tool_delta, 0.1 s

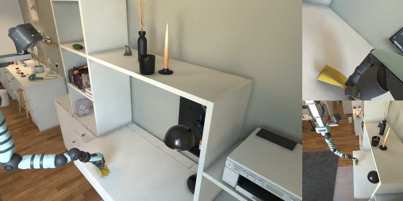R -349 1014 1030, 18 98 7, 74 -18 65, 0, tips 14 36 126, 21 49 125, 5 48 125, -11 47 122, -28 48 110. Base. Camera 1056, 0 45 89, 100 0 0

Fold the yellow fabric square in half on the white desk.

R501516486500495494500t501515495i499495498m500497498r500500500l500500500 B500500500
